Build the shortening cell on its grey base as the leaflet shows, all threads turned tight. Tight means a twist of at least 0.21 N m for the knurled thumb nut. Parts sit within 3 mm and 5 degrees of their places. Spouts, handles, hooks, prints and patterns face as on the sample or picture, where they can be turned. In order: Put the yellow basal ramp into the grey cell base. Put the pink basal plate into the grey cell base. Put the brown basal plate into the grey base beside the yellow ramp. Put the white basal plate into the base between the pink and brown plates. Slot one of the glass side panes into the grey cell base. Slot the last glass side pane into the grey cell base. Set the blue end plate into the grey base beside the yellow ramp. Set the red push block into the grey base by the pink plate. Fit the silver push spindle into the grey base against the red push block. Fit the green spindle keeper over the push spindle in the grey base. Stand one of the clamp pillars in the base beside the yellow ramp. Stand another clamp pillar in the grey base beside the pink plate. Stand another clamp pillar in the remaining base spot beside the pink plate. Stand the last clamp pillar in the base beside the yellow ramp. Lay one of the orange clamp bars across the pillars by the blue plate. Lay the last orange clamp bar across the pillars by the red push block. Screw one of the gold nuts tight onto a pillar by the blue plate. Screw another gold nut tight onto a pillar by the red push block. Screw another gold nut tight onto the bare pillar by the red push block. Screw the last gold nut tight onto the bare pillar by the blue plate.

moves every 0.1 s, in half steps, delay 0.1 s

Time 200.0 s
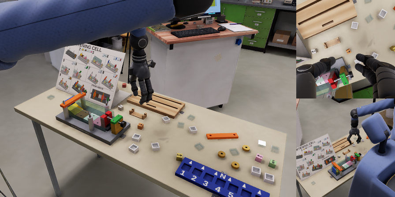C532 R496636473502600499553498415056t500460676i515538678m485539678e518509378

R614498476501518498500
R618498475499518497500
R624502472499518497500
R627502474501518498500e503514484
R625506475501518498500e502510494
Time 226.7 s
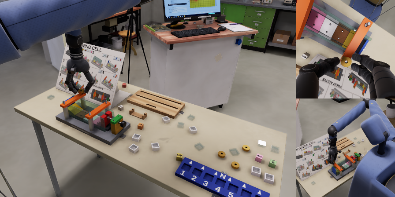C532 R415645504498600501400498501032t500472676i515527678m485527678e493512443

R497498503500406500500
R497496501500406500500e489480507
R496498501500404500500
R496498501501406498500e483480513
R496498501501404498500
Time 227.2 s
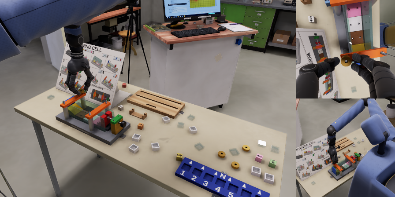C532 R415645505498600498437497422032t500472676i515527678m485527678e489506446

R496496501500404500500e481478513
R494498500500404500500
R494498500500404500500e481476513
R494498498500404500500
R494496498500404500500
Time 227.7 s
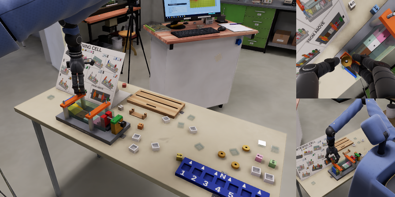C532 R414646505501600497524497403032t500472676i515527678m485527678e483499450

R496496499500404500500e480476508
R496498499500404500500
R494498498500406500500
R495496496500406500500e484476505
R495496496500404500500
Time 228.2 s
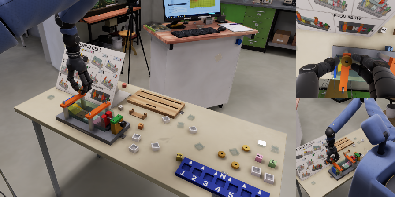C532 R414646505503600498592496460032t500472676i515527678m485527678e478493452

R495498496500404500500
R497498497500404500500e487480500
R499500497500406500500
R499500497500410500500e513510492
R499500497500418500500e525522489
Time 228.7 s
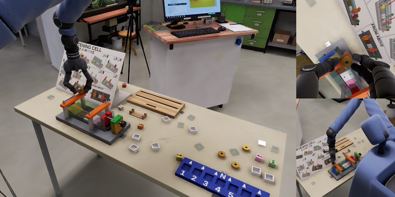C532 R414646505504600500587497549032t500472676i515527678m485527678e473486453

R499502497500442500500
R496500499500476500500
R494498498500494500500
hold
Ri500499500m500499500
